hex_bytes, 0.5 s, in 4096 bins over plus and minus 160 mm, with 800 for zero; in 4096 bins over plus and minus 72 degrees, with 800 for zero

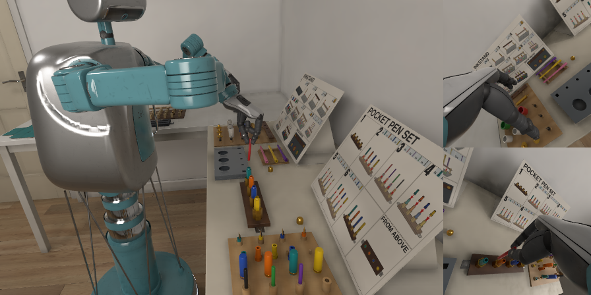R 64 320 777, 0 100 0, 88 0 -47, 0, tips 15 37 124, 16 54 126, 6 45 64. L -13 267 1148, 0 100 0, -100 0 -3, 96, tips 15 12 123, 21 -106 124, 4 -106 125. Base. Camera 492, -3 40 92, 100 7 0

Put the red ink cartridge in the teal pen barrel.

8A77728ED800800800FFF800800800800800800800800800800800800800800800000800800800800800800800800800800800800
